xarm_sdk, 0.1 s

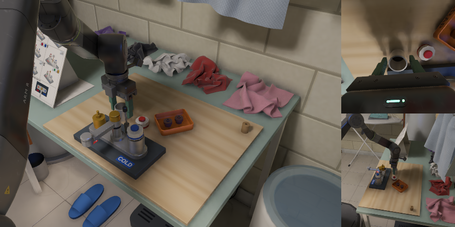R 582 338 43, 0 0 -100, 7 -100 0, 63. Base. Camera 119 -284 619, 59 52 -61, 66 -75 1
arm.set_servo_cartesian([582.2, 337.7, 43.3, 179.7, 0.1, 4.0])
arm.set_gripper_position(483)
base.move(0.0, 0.0, 0.0)

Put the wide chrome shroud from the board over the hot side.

arm.set_servo_cartesian([582.5, 337.8, 40.7, 179.8, 0.0, 4.0])
base.move(0.0, -0.1, 0.0)
